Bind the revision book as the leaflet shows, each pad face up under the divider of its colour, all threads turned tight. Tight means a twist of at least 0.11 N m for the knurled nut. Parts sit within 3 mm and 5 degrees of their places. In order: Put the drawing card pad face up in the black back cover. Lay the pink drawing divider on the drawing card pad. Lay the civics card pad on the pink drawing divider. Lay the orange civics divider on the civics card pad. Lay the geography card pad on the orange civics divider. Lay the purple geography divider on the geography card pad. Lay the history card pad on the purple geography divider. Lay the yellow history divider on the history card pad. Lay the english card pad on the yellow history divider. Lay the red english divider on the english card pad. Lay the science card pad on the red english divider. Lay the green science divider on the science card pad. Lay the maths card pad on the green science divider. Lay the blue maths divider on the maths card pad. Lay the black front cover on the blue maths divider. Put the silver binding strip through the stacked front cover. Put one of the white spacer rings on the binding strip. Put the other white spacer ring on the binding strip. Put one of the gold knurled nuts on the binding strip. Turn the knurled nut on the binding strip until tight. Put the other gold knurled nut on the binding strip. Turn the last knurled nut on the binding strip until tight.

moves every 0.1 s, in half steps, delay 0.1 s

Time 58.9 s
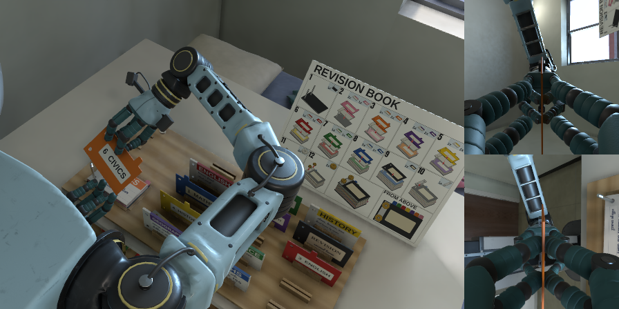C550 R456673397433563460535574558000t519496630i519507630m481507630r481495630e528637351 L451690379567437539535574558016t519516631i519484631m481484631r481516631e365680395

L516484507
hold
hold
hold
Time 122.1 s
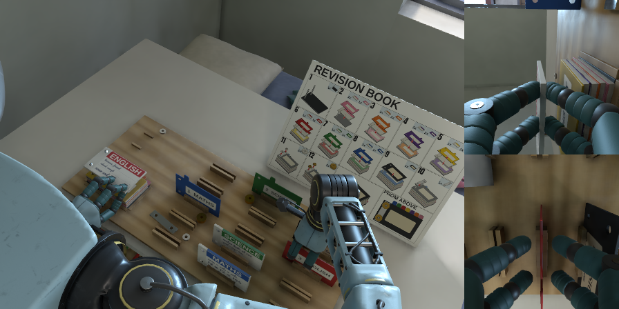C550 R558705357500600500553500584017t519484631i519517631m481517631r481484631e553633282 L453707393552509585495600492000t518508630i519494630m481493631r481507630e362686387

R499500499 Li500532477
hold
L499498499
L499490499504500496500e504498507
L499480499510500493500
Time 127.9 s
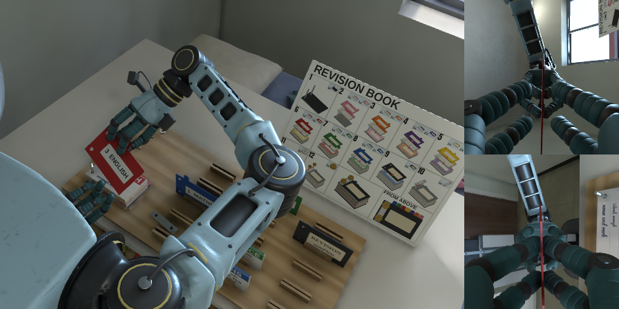C550 R456673397434563460535573558000t519494630i519506631m481506631r481495631e528637351 L449691378567437539535574558017t518516631i519483631m481484631r481517631e363681394

hold
hold
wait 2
R501500496
L503498497
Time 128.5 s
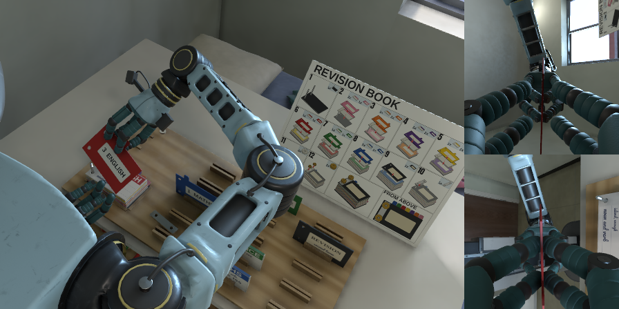C550 R456673398433563461535573558000t519494630i519506631m481506631r481495631e528637351 L449691378567437539535574558017t518516631i519483631m481484631r481517631e363681394

hold
hold
hold
hold
L509490505
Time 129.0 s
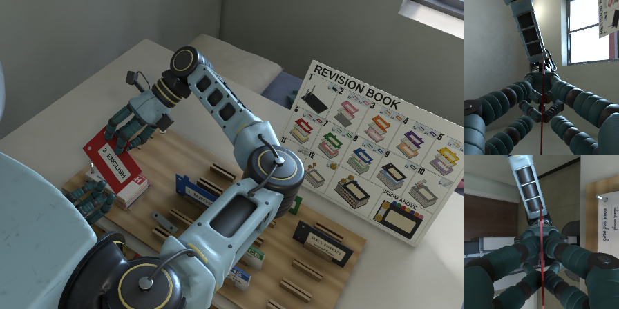C550 R456673397433563461535573558000t519494630i519506631m481506631r481495631e528637351 L449691378567437539535574558017t518516631i519483631m481484631r481517631e363681394

L517482511501502501500
L523478516
Rt500520487m500467474r500533475 L523478514
hold
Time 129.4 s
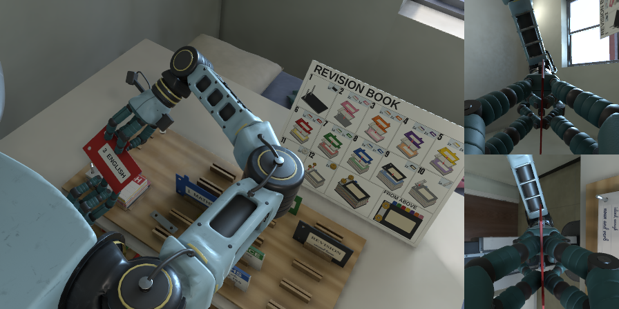C550 R456673397433563461535573558000t519494630i519506631m481506631r481495631e528637351 L452689380568437538535573558017t518516631i519483631m481484631r481517631e364680396

L507492501
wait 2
Rt500520488i500467476m500467475
Lt500494500i500504500m500504500r500495500
hold
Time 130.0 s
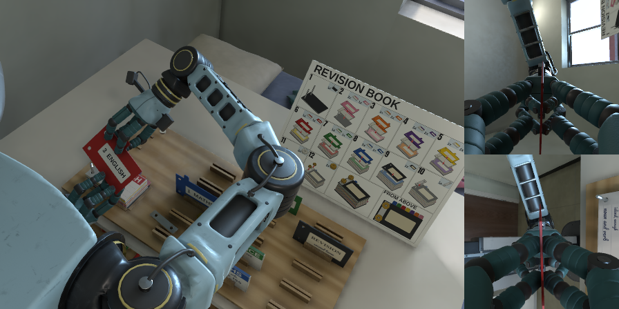C550 R456673397433563461535573558000t519494630i519506630m481506630r481495631e528637351 L454687381568437538535573558017t518516631i519483631m481484631r481517631e364680397

Lt500494500i500504500m500504500r500495500
Lt500494500i500504500m500504500r500495500
Lt500494500i500504500m500504500r500495500
Lt500495500i500504500m500504500r500495500
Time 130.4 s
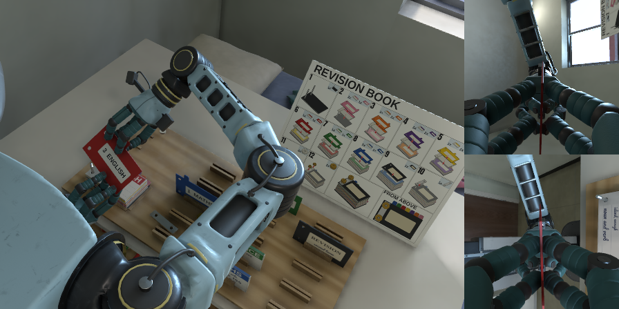C550 R456673397433563461535573558000t519494630i519506631m481506630r481495631e528637351 L454687381568437538535573558006t518509631i519488631m481488631r481511631e364680397

Lt500499499i500504500m500504500r500495499
Li500504500m500499500r500496500
Lt500497499i500501500m500501500r500499500
R500500497500500500500 Lt500488495i500513494m500514493r500486493
Lt500480489i500526484m500527484r500474483
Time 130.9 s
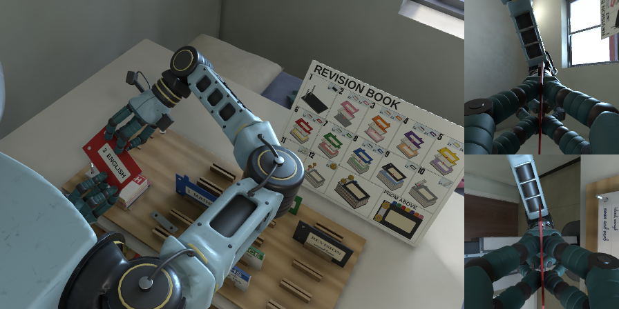C550 R456673397433563461535574558000t519494630i519506631m481506630r481495631e528637351 L453687381568437538535573558000t518507631i519491631m481490631r481507631e364680397

Lt500475484i500534475m500535475r500467475
R500498497t500515492i500474484m500474483r500527483 Lm500534476
Rt500505497i500490495m500490495r500510495 Lt500477486r500469477
Rt500499500i500501500m500501500r500499500
Rt500497500i500503500m500503500r500497500
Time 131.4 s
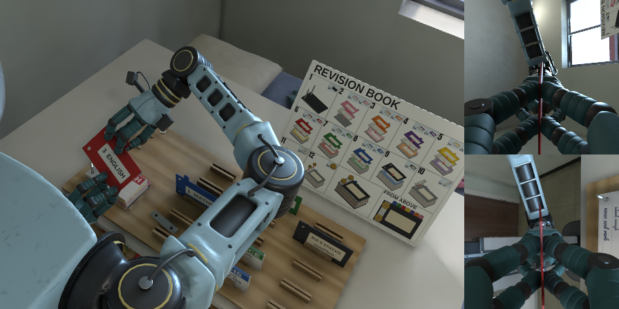C550 R456673397433563461535574558000t519494630i519506631m481506630r481494631e528637351 L454687381568437538535573558000t518504630i519493630m481492630r481504630e364680397

Rt500495500i500505500m500505500r500495500
Rt500491501i500509500m500509500r500490500
Rt500493501
Rm500505500r500494500
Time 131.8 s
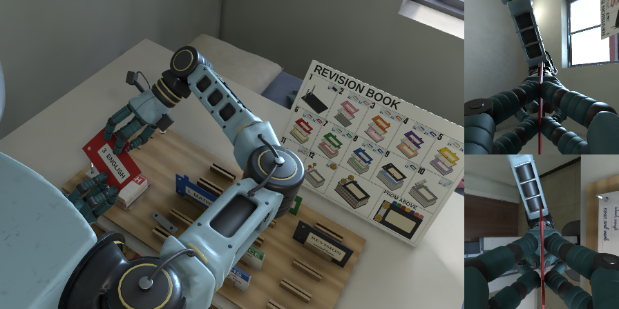C550 R456673397433563461535574558007t519488630i519511631m481512631r481489631e528637351 L453687381568437538535573558000t518504630i519493630m481493630r481504630e364680397

R501498499i500502500r500498500
R514486505
R533476509503500497500 L499498499499500501500
R561478497508498488500e522472485 L500502503492496503500
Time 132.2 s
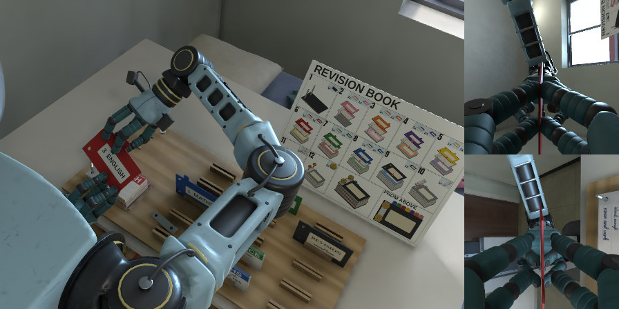C550 R456672398433563461535574558016t519484631i519516631m481516631r481483631e528637351 L453687381568437538535573558000t518504630i519493630m481493630r481504630e364680397

R584492478514496480500e543466466 L500506506485492505500
R595508458519494471500 L500512511475486509500
R598522444523494467500 L500516514466482512500
R595528438523494464500 L498516517462480514500
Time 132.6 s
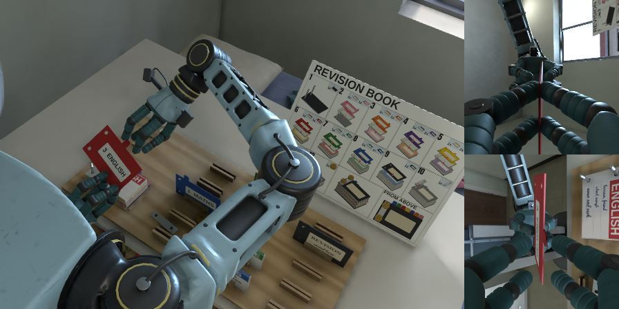C550 R469671396440572464541566563016t519484631i519516631m481516631r481483631e534632345 L453688382568443546531579553000t518504630i519493630m481493630r481504630e364680395

R592532435523492464500 L498518517461480515500
R592534435523492464500 L498516520461480515500
R592534435523492464500e549482414 L498518520459478514500
R592534435523492464500e543482411 L498516520459478514500
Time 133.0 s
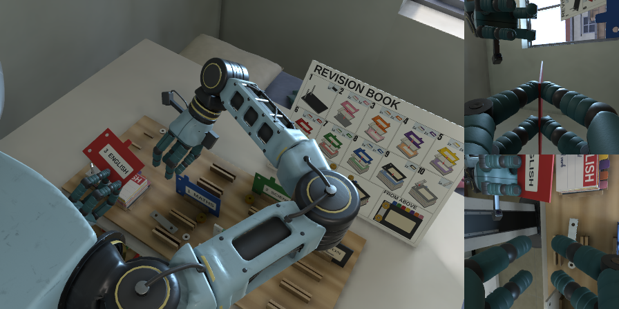C550 R486676385458587474550546573016t519484631i519516631m481516631r481483631e545629332 L453692386566461565518591537000t518504630i519493630m481493630r481504630e362682392

R592532435525492463500 L499516518459478514500
R592534435525492463500 L499518518459480514500
R590536437523494464500 L499522518462480514500
R586546438522494465500 L499532516471484511500e510510493
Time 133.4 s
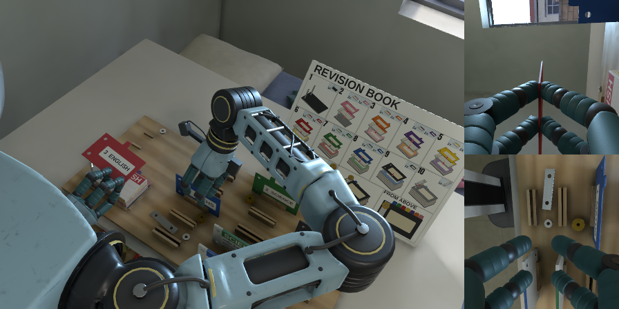C550 R502683375478597487554523581016t519484631i519516631m481517631r481483631e552627315 L453696390558485580506599514000t518504630i519493630m481493630r481504630e361684389

R579552443519494468500 L497538511479488508500
R557554458513496474500 L499530504
R533548474
R511532488504498493500 Lt501478487i500533475
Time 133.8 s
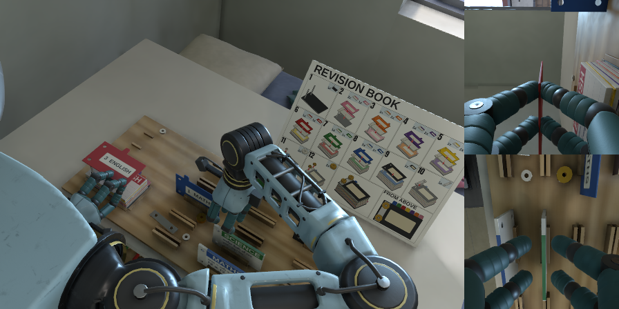C550 R517691365497600499554503584016t519484631i519516631m481517631r481483631e555629299 L453702393552500585500600500000t518504630i519493630m481493630r481504630e362685388

hold
R499504499
L497498500
hold
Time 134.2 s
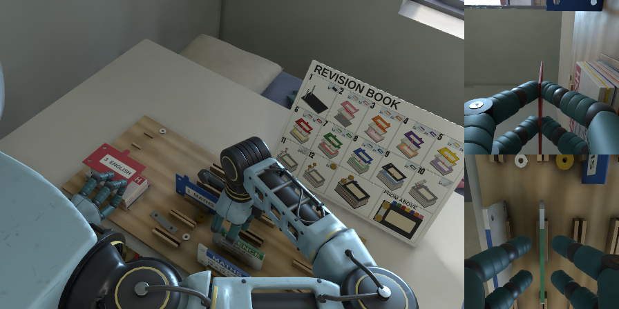C550 R519696364500600500554500584016t519484631i519516631m481517631r481483631e555630297 L453702393552500585500600500000t519504630i519493630m481493630r481504630e363686387

hold
hold
R497498500
L497500500
R497498500
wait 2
R499512499 L499506499499502501500
R499524499 L499512499496502502500
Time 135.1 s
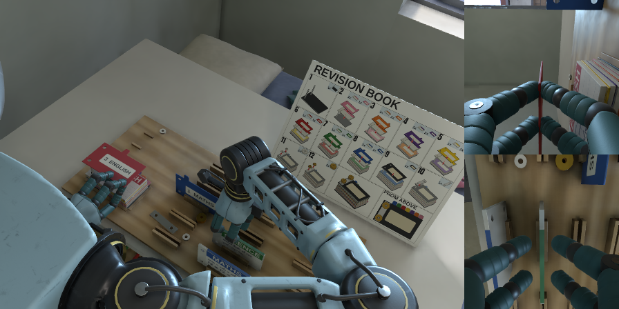C550 R519695364500600500554500584016t519484631i519516631m481517631r481483631e555630297 L453702393552500585500600500000t519504630i519493630m481493630r481504630e362685388

R499538499499500499500 L499514499492502503500
R499544499 L499514499489500503500
R497542500e500506511 L499512499486500503500
R497532500 L499510499489500503500
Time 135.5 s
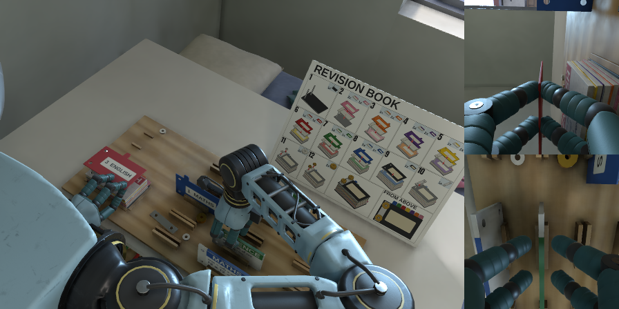C550 R519702364500600499554500584016t519484631i519516631m481517631r481483631e555632298 L453705393553505585498600495000t519504630i519493630m481493630r481504630e362685387

R499518499 L499506499493500502500t500479487i500534474
hold
hold
hold
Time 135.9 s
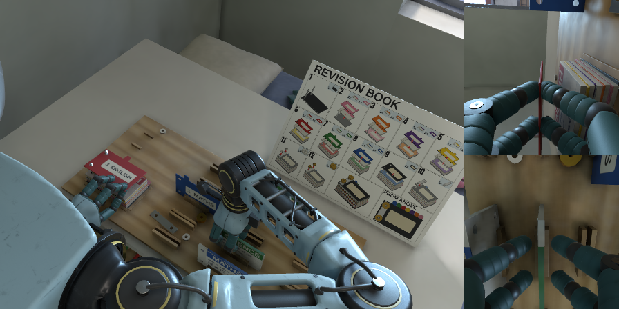C550 R519706364500600499554500584016t519484631i519516631m481517631r481483631e555633299 L453706393553510585497600491000t518504630i519493630m481493630r481504630e361685387

Rt500504500i500495500m500496500r500506500 L499494499t500484491i500527482m500526483r500475484
L500490497t500494498i500510496m500510496r500491496
Rt500504500i500495500m500496500r500506500 L501488496t500501500i500499500m500499500r500501500
Rt500504500i500495500m500496500r500506500 L507488493t500503500i500497500m500497500r500503500
Rt500504500i500495500m500496500r500506500 L522492482t500505499i500495499m500495499r500505499
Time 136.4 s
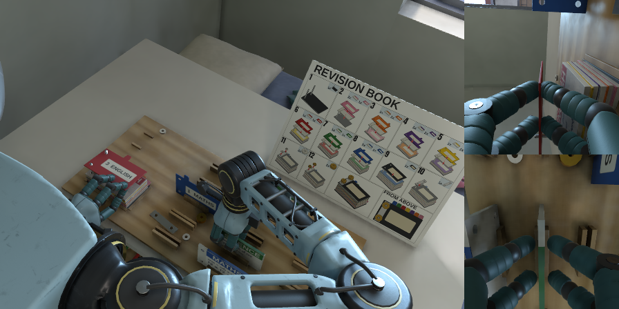C550 R519706364500600500554500584009t519487631i519512631m481513631r481488631e555633299 L453705393553510584497600490000t518505631i519491631m481492631r481506631e361685387

Rt500504500i500495500m500496500r500506500 L540494469t500511500i500491500m500490500r500510500
Rt500504500i500499500m500496500r500501499 L554498458i500492500m500493500r500510500e560528477
R499496499t500501500i500497499m500499500r500504499 L551496452t500506501i500496501m500496501r500506501
R499478499t500509496i500483492m500486493r500517491 L523492447504504498500
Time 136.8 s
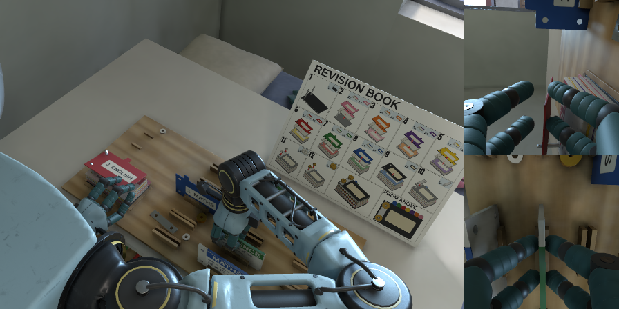C550 R519705364500600500554500584002t519491631i519510632m481510631r481492632e555633299 L459704389552509585497600491015t518515631i519484631m481484631r481514631e368689384

R497452500t500517490i500471482m500473484r500530482 L489486448511506494500i500501500
R497418500t500523485i500464474m500466475r500536473 L471484461522512491500
R493394502t500522486m500467476r500535474 L468482478531514488500
R480388509496500504500t500521487 L474484492538516486500
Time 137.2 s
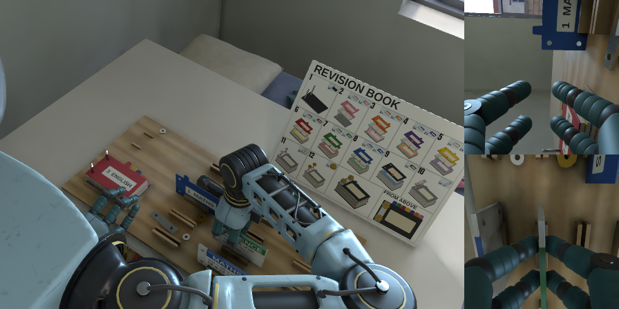C550 R519699364500600500554500584000t519493630i519508631m481509630r481494631e555631298 L461702380555503583499600497017t518516631i519483631m481483631r481516631e371691381

R462394519490502513500m500467477 L477484498539516485500e487480531
R436416536484504523500 L477484498539518485500
R413440547478506529500 L477484498538518483500
R400464553477506533500e479488604 L477484498538518486500
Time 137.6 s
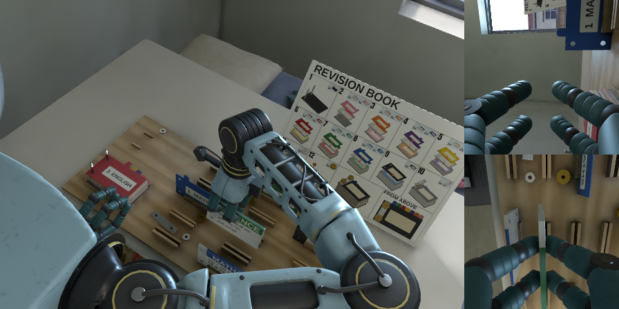C550 R513681367494600496555507584000t519493630i519508631m481508630r481494631e554626303 L457699379562480576509598519017t518516631i519483631m481483631r481516631e368688386

R394480556475506535500e470494607 L477484498538516486500
R394488556475506537500 L479482499539516485500
R394492556475508537500 L477482498538516483500
R395494555475508537500 L479482499539516485500
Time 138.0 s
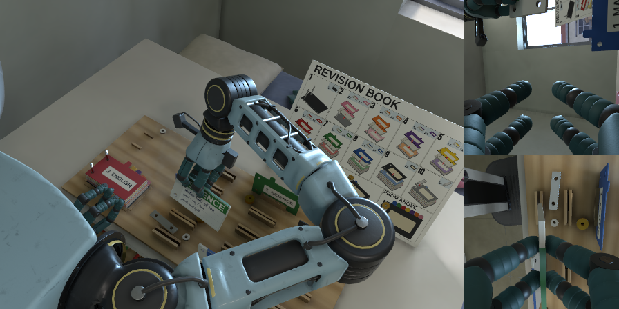C550 R496676376474595482554530579000t519493630i519508631m481508630r481494631e550624321 L453695378567459562520590539017t518516631i519483631m481483631r481516631e366685390

R394494554477508536500 L480484498536516485500
R394494554477508536500 L484486499531514488500
R394494554478508537500e442534575 L487488499522510491500
R395496555478508537500e435534574
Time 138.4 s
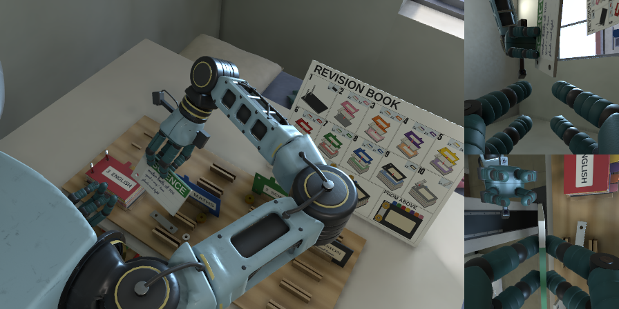C550 R477674386454583470548552570000t519493630i519508631m481508630r481494631e542629337 L450692378568441544532578554017t518516631i519483631m481483631r481516631e365681394

R399496551478508535500 L497496497506502497500
R416498542481506529500
R439496530488506522500
R465498516493504513500
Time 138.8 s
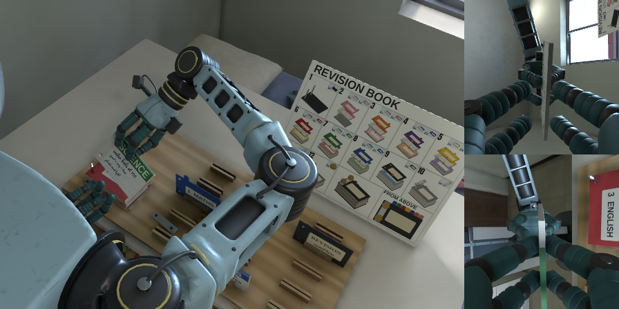C550 R460673395437568461538570560000t519493630i519508631m481508630r481494631e531635349 L449691378567437540535574558017t518516631i519483631m481483631r481516631e364681395

hold
hold
hold
hold
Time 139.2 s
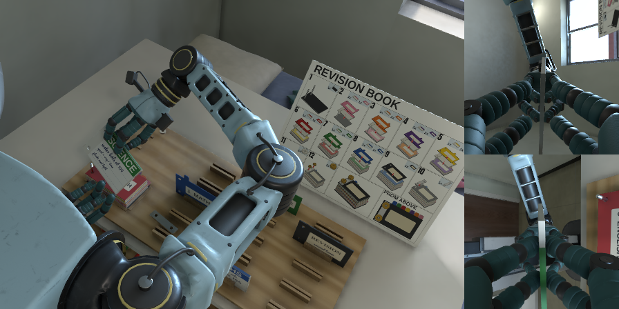C550 R456673397433563460535574557000t519493630i519508631m481508630r481494631e527637351 L449691378567437540535574558017t518516631i519483631m481483631r481516631e365681395

hold
hold
R501500496
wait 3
L511490505
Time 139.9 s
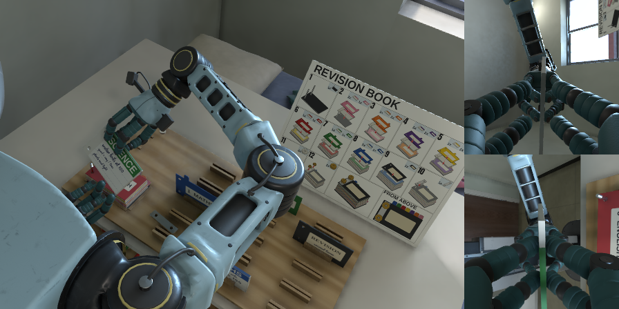C550 R456673397433563460535574558000t519493630i519508631m481508630r481494631e528637351 L449691378567437540535574558017t518516631i519483631m481483631r481516631e365681395

L522480512501502501500
L527474515
L524476512
L516484507
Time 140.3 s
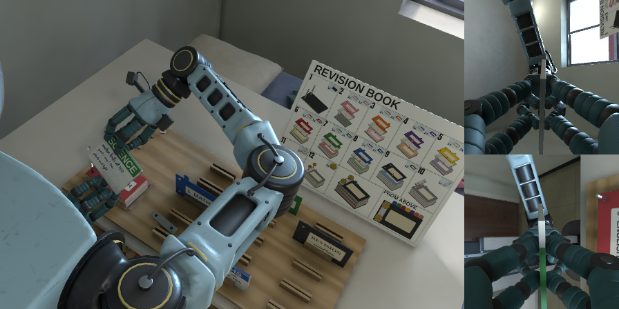C550 R456673397433563460535574557000t519493630i519508631m481508630r481494631e528637351 L452688380568438539535574558017t518516631i519483631m481483631r481516631e365680396

hold
Rt500520488m500467476r500534475 L503498500
hold
hold
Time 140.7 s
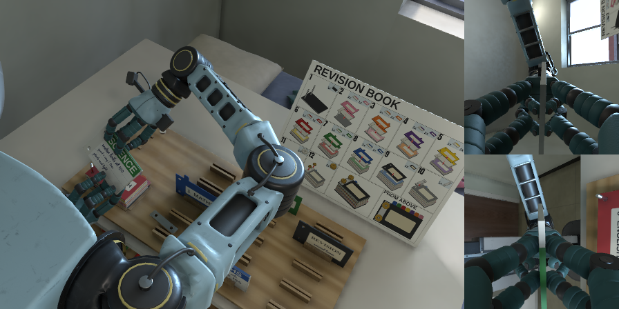C550 R456673397433563460535574558000t519493630i519508631m481508630r481494631e528637351 L454687381568438539535574558017t518516631i519483631m481483631r481516631e366679397

Lt500494500i500505500m500505500r500495500
hold
Lt500494500m500505500r500495500
Lt500494500i500505500m500506500r500494500
Lt500494500i500505500m500505500r500495500
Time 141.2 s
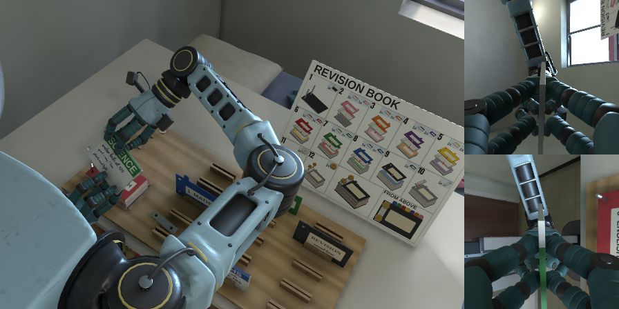C550 R456673397433563460535574558000t519493630i519508631m481508630r481494631e528637351 L454687381568438539535574558007t518511631i519488631m481487631r481512631e366679397

Lt500498500i500505500m500506500r500495500
Lt500498499i500501500m500502499r500498499
Lt500489494i500514493m500516492r500486493
Lt500480489i500526484m500528483r500473483
Lt500475484i500534475m500535474r500466475
Li500533476m500535475r500467476
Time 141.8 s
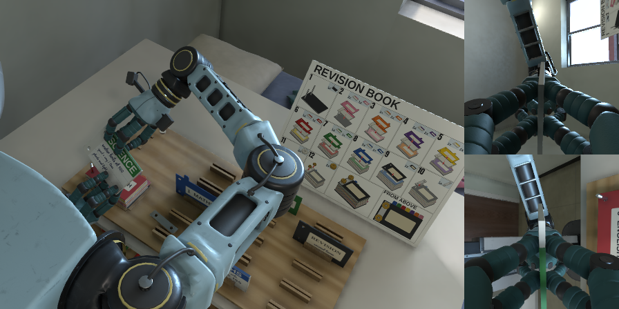C550 R456673397433563460535574557000t519493630i519508631m481508630r481494631e528637351 L454687381568438539535574558000t518507631i519492630m481492631r481507630e366679397

hold
Lt500477486r500468477
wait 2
Rt500510495i500480490m500481490r500519490
Rt500501500i500501500m500499500r500499500
Rt500498500i500502500m500502500r500498500
Rt500496500i500504500m500504500r500496500
Rt500493499i500507499m500507499r500491499
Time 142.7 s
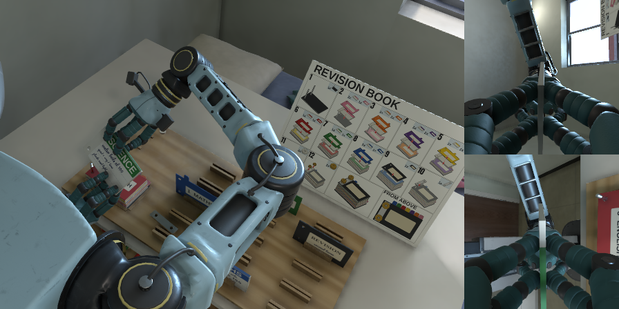C550 R456673397433563460535574557003t519491630i519510631m481511631r481491632e528637351 L454687381568438539535574558000t518507630i519492630m481492631r481506630e366679397

Rt500492500i500507499m500507499r500491499
Rt500495501i500505500m500504501r500494500
Ri500502500m500501501r500498500
R509492503
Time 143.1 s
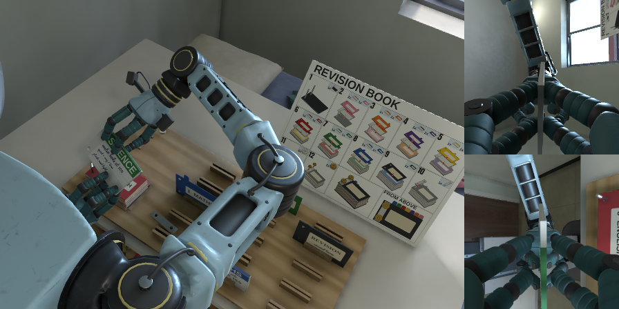C550 R456673397433563460535574557017t519484630i519517631m481517631r481483631e528637351 L454687381568438539535574558000t518507630i519492630m481492631r481507630e366679397

R527478512
R558474517506498494500 L499500501496498502500
R590484516512496484500 L499504504490494504500
R615502510518496475500e529466481 L497510509480490506500
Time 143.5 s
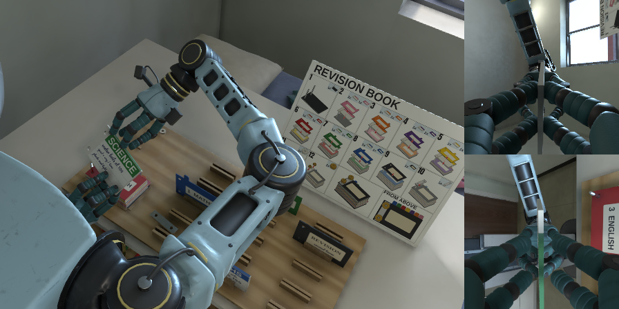C550 R462670400434565461536572559017t519484631i519517631m481516631r481483631e528636351 L454687381568438540534575557000t518507630i519492630m481492631r481507630e366679397

R626516504522494468500 L499514513471486511500e496506490
R630526500525494465500 L499516516465482514500
R630530497523492464500 L498516517461480515500
R632534498525492463500 L498518517461478515500
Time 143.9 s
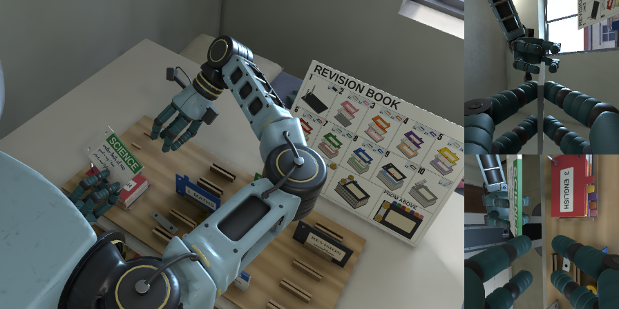C550 R484673401448579469546557568017t519484631i519517631m481516631r481483631e534630346 L454690384567451555525586546000t518506630i519492630m481492631r481507630e365680396

R630534497525492463500 L498518520461478515500
R632534498525494463500 L498518520461478515500
R630532497525494463500 L498518520459480514500
R630534497525494463500e530488457 L498518520459480514500
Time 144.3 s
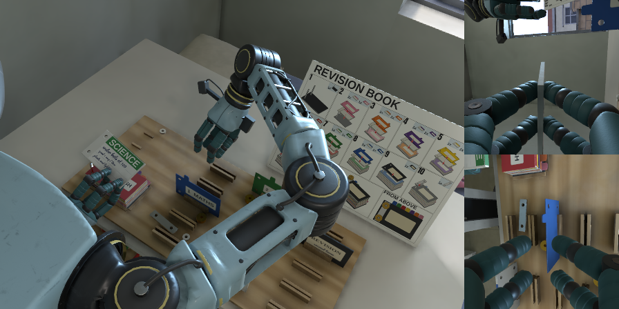C550 R507680401467592479553536577017t519484631i519517631m481516631r481483631e541628338 L453694388562473573511596526000t518506630i519492630m481492631r481507630e363682392

R630534497525492463500e529490455 L499520521461480515500
R629538498525492463500e526492455 L499526518466482512500
R623546498523492464500 L497536511475486509500
R602554497520494470500 L497534506485492505500e510508496
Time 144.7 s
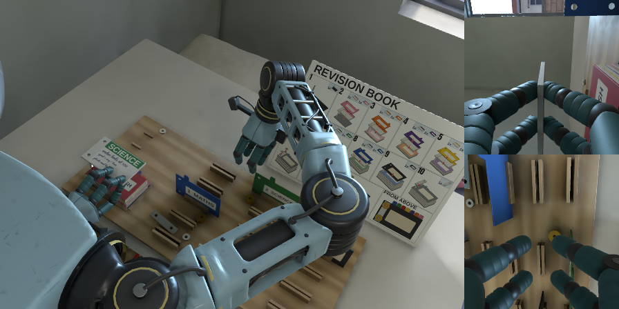C550 R530686401488599492555513583017t519484631i519517631m481516631r481483631e546626330 L453698392555495584502600505000t518506630i519492630m481492631r481507630e363684390

R568554498514496480500 L499522501
R535546498508498488500
hold
hold
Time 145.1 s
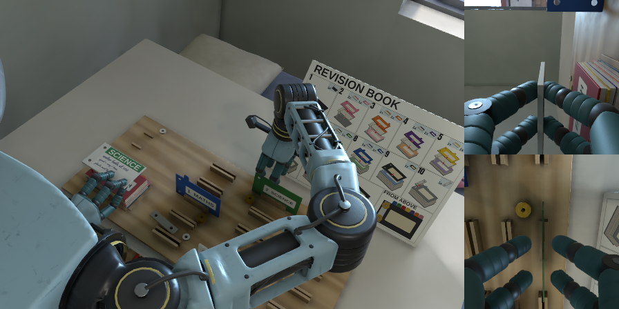C550 R542695401499600499554501584017t519484631i519517631m481516631r481483631e548629326 L453702393553500585500600500000t518506630i519492630m481492631r481507630e364685389

hold
hold
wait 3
R497498500 Lt500478487i500533476m500534475
hold
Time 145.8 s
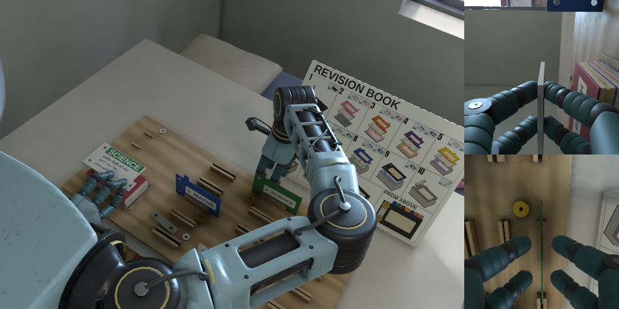C550 R542696401499600500554500584017t519484631i519517631m481516631r481483631e549629325 L453702393553500585500600500000t518506630i519492630m481492631r481507630e364685389

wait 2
R499510499 L497506500499500501500
R497524497 L499510501496500502500
R499538499500500497500 L499514501490500502500
R499544499 L500512500487500502500
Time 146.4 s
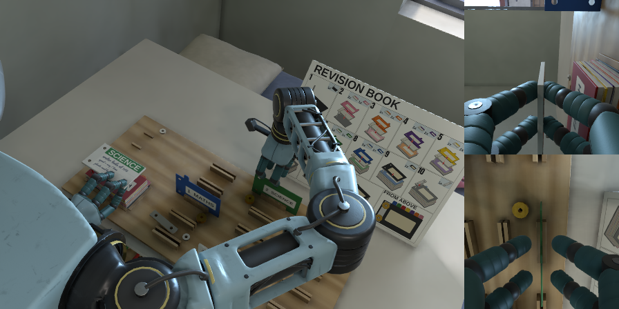C550 R542697401499600500554500584017t519484631i519517631m481516631r481483631e548630326 L453703393553501585499600499000t518507630i519492630m481492631r481507630e364685389

R499540499 L500510500486500500500
R497532497 L499508499487500502500
R500518497
L499502499
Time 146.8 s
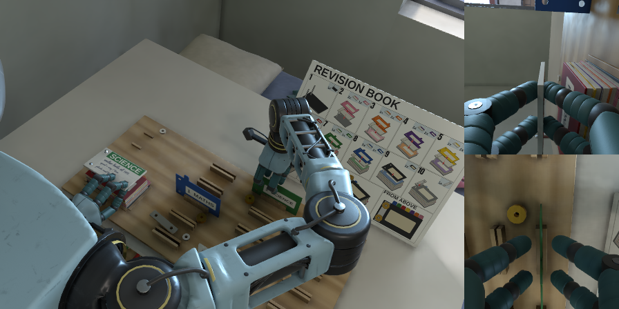C550 R542704401500600500554500584017t519484631i519517631m481516631r481483631e548633327 L453705393553508585499600491000t518507630i519492630m481492631r481507630e363685389

hold
hold
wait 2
Rt500505500i500496500m500495500r500505500 L499494499t500488495i500519490m500519490r500482491
L500490497t500499500i500499500m500499500r500499500
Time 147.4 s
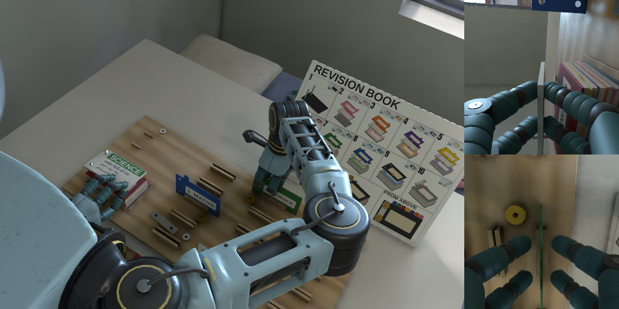C550 R542706401501600500554500584017t519484631i519517631m481516631r481483631e548633326 L453706393553510584498599490000t518507630i519492630m481492631r481507630e363685389

Rt500505500i500496500m500495500r500505500 L501486496t500502500i500498500m500498500r500502500
Rt500505500i500496500m500495500r500505500 L507488493t500504500i500496500m500496500r500504500
Rt500505500i500496500m500495500r500505500 L524492481t500508499i500494499m500494499r500508499
Rt500505500i500496500m500495500r500505500 L540496469t500508500i500493500m500494500r500509500
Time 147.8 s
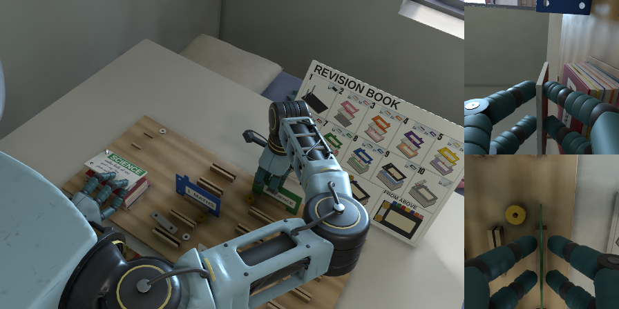C550 R542705401501600500554500584007t519489631i519513631m481511631r481489631e548633326 L454704393553510584498599490004t518509631i519489631m481489631r481509631e363685389

Rt500505500i500496500m500495500r500505500 L554496458t500505500i500496500m500496500r500506500e562528476
R499496499t499500500i500496500m500499500r500504500 L551496452r500502500e560526474
R499478499t500499500i500495500r500500499 L523492447506504497500e538518478
R499454499t500510495i500487494m500484492r500513493 L490488446513506495500e507510487
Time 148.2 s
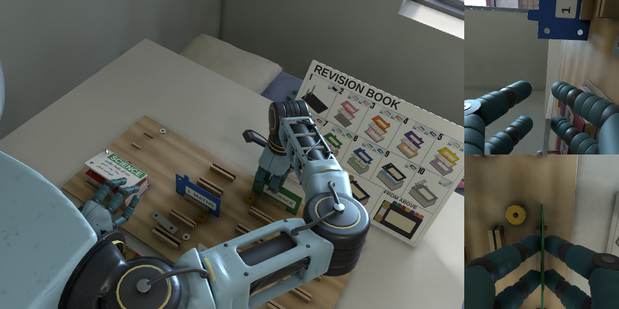C550 R542705401501600500554500584000t519493632i519509631m481508632r481493632e548633327 L462703387552510585498599490016t518516631i519484631m481484631r481517631e372689385

R496418499t500519490i500476486m500472483r500526484 L471484461522510491500
R493394499t500526484i500468476m500464474r500535475 L468482478531514488500
R476386499496500504500t500524485e497454500 L473484491536516485500
R455392498492502512500 L476484496539518485500
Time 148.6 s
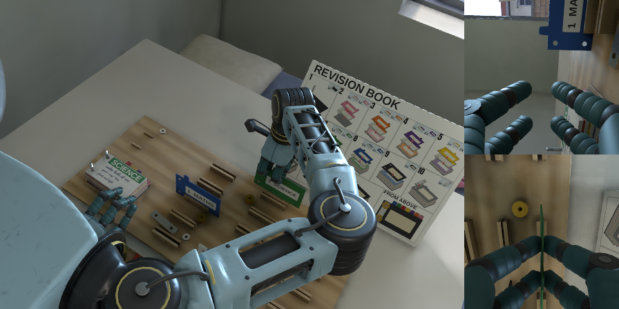C550 R542694401501600501554499584000t519495630i519506631m481506631r481494631e549629325 L460701380557498582502600501017t518516631i519484631m481484631r481516631e372690384

R424416496485504519500 L477484498539516485500
R398442497481504526500 L477484498541516486500
R381466495478504529500 L479484496541516486500
R375480495478504532500 L477484498539518485500
